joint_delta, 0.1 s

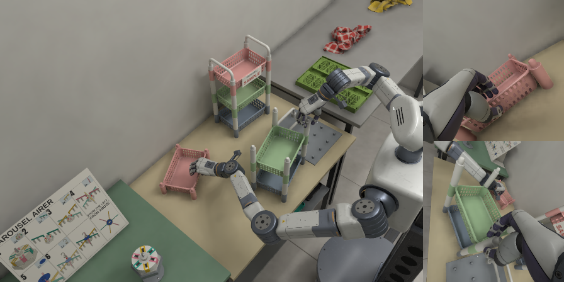R joints 75 48 -50 128 80 -87 30, 439 -112 273, 0 0 -100, 71 71 0, 21, tips 16 26 124, 24 60 125, 6 65 125, -10 43 56, -22 42 51. L joints 63 27 -77 66 3 -47 80, 797 203 47, 48 8 -87, -86 -15 -49, 24, tips 15 -27 125, 21 -66 125, 4 -66 125, -13 -67 121, -27 -71 109. Torso joints 586. Base. Camera 38 945 1508, 43 -48 -77, -81 -58 -9

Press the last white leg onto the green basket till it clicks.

R552495523459547462495519t499494500i501516500m500510500r500498505l500498505 L488491498482480512516491t500495500i500505500m500505500r500505500l500505500 B500500500
